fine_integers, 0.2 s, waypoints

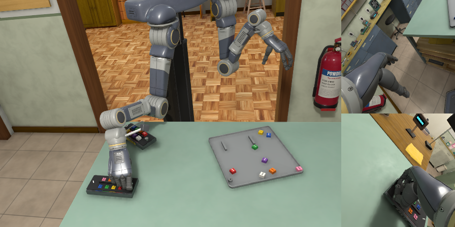R 288 -663 26, 0 0 -100, 78 -63 0, 3, tips 17 34 106, 18 59 108, 7 44 70, -10 40 62, -21 39 56. L 371 200 138, 0 0 -100, -100 0 0, 96, tips 15 12 123, 21 -106 124, 4 -106 125, -13 -107 122, -28 -104 102. Base. Camera 940 -1014 775, -62 56 -55, 72 68 -12
28839,-66341,2628,-28347,-13477,-7,260,1737,3370,10572,1824,5895,10756,668,4367,6988,-988,3991,6161,-2076,3928,5591,37071,20000,13783,-22209,22202,52,9600,1507,1202,12308,2109,-10567,12423,401,-10621,12530,-1253,-10689,12155,-2814,-10438,10221,0,0,0

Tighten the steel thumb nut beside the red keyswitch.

28860,-66326,2622,-29949,-9358,-4,98,1768,3783,10380,1928,5190,10435,668,4366,6691,-988,3991,5867,-2077,3927,5394,37028,20096,13771,-22210,22203,28,9600,1507,1202,12308,2109,-10567,12423,401,-10621,12530,-1253,-10689,12155,-2814,-10438,10221,-5,-52,7
